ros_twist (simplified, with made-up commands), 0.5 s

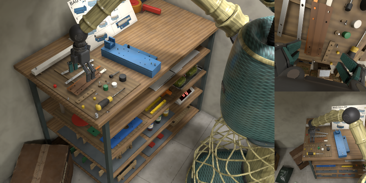R 853 -186 97, 2 14 -99, -76 65 7, 112. Base. Camera 601 1130 1276, -1 -71 -70, -100 1 0

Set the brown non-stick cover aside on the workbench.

twist: {linear: {x: -0.016, y: -0.080, z: 0.006}, angular: {x: -0.21, y: 0.03, z: 0.09}}
gripper: {position: 0.112}
cmd_vel: {linear: {x: 0.000, y: 0.000}, angular: {z: 0.000}}
